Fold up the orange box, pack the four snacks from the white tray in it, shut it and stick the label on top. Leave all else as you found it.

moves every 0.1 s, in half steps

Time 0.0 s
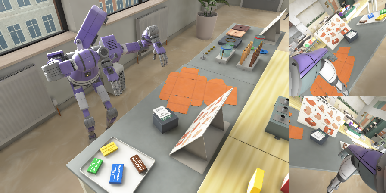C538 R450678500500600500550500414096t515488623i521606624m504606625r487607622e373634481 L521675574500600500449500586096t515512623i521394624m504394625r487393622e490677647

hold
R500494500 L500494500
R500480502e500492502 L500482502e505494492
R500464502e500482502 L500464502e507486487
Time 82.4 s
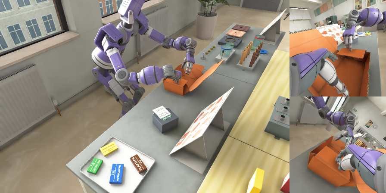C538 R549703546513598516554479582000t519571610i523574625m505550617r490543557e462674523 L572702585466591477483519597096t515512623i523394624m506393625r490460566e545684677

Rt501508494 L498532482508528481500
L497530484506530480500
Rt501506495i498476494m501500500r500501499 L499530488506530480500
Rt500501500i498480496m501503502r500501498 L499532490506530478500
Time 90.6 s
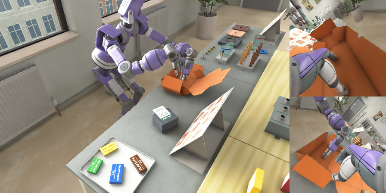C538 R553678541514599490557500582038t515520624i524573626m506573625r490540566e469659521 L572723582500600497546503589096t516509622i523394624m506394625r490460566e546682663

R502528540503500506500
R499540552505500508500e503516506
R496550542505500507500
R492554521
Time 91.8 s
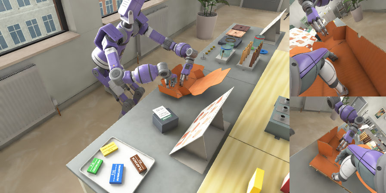C538 R540704535509599494557500582038t515520624i524573626m506573625r490540566e453670518 L572723582500600498546502589096t516509622i523394624m506393625r490460566e546682663

R472552457
R473558462
R481558468
R484554475
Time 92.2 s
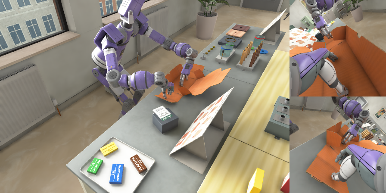C538 R534717526508599495557500582037t515521624i524573626m506573625r490540566e447673518 L572723582500600497546502589096t516509622i523394624m506393625r490460566e546682663

R489544483e488506501
R495532490
hold
R502500500
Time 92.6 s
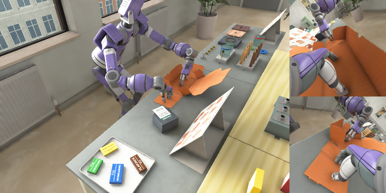C538 R532722525508599494557500582037t515521624i524573626m506573625r490540566e446674519 L572723582500600497546502589096t516509622i523394624m506393625r490460566e546682663

R506474505t500498501
R511450509
R521432516 Lm498502502
R530422523500500500500t500501500
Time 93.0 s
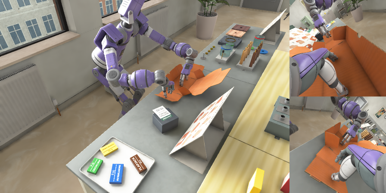C538 R534713527508599494557500582039t515519625i524573626m506573625r490540566e448671518 L572723582500600497546502589096t515509622i523394624m506394625r490460566e546682663

R540422524
R550430522498500498500
R561448517495500492500
R571468512491500487500
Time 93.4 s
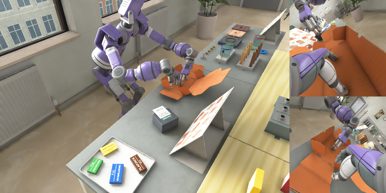C538 R545698532511599492557500582038t515520625i524573626m506573625r490540566e458667519 L571723582500600497546503589096t516509622i523394624m506394626r490460566e546682663

R573490512489500485500
R569504516487500483500
R551512516489500485500e519504512
R533514517493500487500 Lm499502501
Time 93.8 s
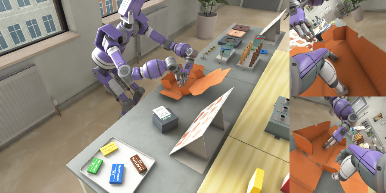C538 R560697535523596484557500582038t515520625i524573626m506573625r490540566e466667522 L572723582499600497546503589096t516509622i523394624m506394626r490460566e546682663

R515510511
R506506505498500498500
hold
hold
Lm499502501
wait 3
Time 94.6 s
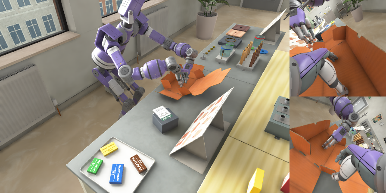C538 R561698536525595482557500582038t515520625i524573626m506573625r490540566e467668523 L572723582500600497546503589096t516509622i523394624m506394625r490460566e546682663

hold
hold
hold
hold
Lm499502501
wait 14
R502510498t500503500i500498500m500498500
R500518496t500507500i500494500m500495500
R500530496m500495500 L500518502
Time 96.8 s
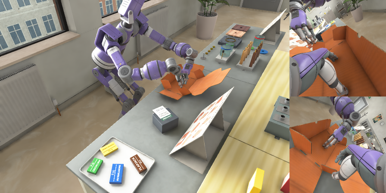C538 R561701536525595482557500582030t515524625i524569626m506570625r490540566e466669523 L572723582500600498546502589096t516509622i523394624m506394625r490460566e546682663

R500534496t500506500i500494500m500495500
R500534498t500506500i500494500m500495500 L500520502
R500530498t500506500i500494500m500495500
R500520498t500506500i500494500m500495500 L500522502
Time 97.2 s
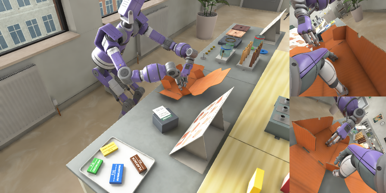C538 R561707536525595482557500582017t515532625i524562626m506564625r490540566e465671524 L572723581500600497546502589096t516509622i523394624m506394625r490460566e546682663

R502512498t500506500i500494500m500495500
R502508498t500506500i500494500m500495500
Rt500506500i500494500m500495500
Rt500506500i500494500m500495500
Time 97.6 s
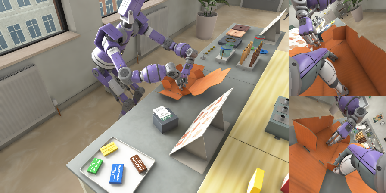C538 R561708536525595482557500582003t515538625i524555626m506558625r490540566e465672524 L572723581500600497546502589096t516509622i523394624m507394625r490460566e546682663

Rt500506500i500494500m500495500 Lm498501502
Rt500502499i500498499m500495500
R500504502t500502499m500494500
R493506507498500498500t501512496i498493498m500497498 Lt499499500
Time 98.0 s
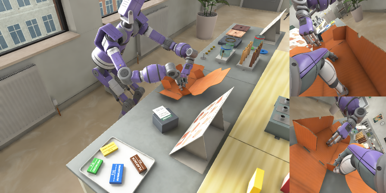C538 R560708536525595482557500582001t515538625i524553626m506554626r490540566e465672524 L572723581500600497546503589096t516509622i523394624m507394625r490460566e546682663

R487506513t502521492i498490497m499495496r500500497
R480512520498500496500t503527489i497488496m499492495
R478518526497500494500i497488495m499491495r500500497
R476524526497500494500t503524490r500500497 Lm498500501
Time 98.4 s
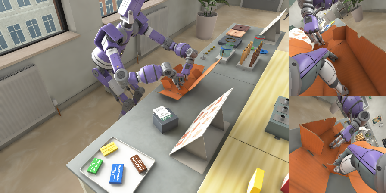C538 R556710541529593480558500582000t514540625i525552626m506553624r490540563e459675523 L571723581500600497546503589096t516509622i523394624m506394625r490460566e546682663

R476530526496500496500i496487494m500492496
R476536522496500496500t504524490m500493497r500500497
R480540520496500496500
R485534513r500501497
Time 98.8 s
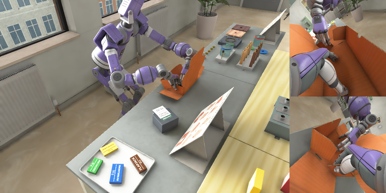C538 R551716545534591476558500582000t513540625i524552626m506553624r490540559e452678523 L571723582500600497546503589096t515509622i523394624m506394625r490460566e546682663

R491526507 Lm498500501
R496518504
R498516502t506524490r500501498
R498516502
hold
hold
Rt508524490r500501500
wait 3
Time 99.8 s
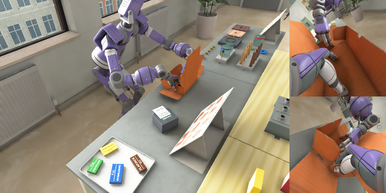C538 R551716546534591476558499581000t513540625i524552626m506553624r490543556e451679523 L571723582500600497546503589096t515509622i523394624m506394625r490460566e546682663

Lm498499501
hold
hold
hold
Rt509525490m499494498
hold
hold
hold
hold
hold
hold
Rt510525489i496486494
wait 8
L500508502m498498501
Rt511535481i496480490m500489494 L498490502
R500514500t513544472i494475487m499484491 L494464501t500501501
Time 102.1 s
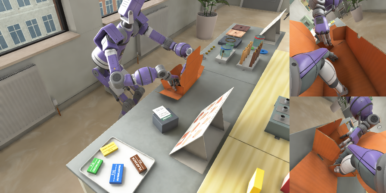C538 R551716546534591476558499582000t513541625i523552626m506553624r490543556e451679523 L571723582500600499546501589096t515509622i523394624m505392626r490460566e546682663

Rt513545471i494474486m499483491 L494438501502496502500t500503501m501501500
R500514500 L496438504501490506500m502502499e515478511
R502514500m497483490e502496498 L499452506501482512500t500502500
L505464508500476518500
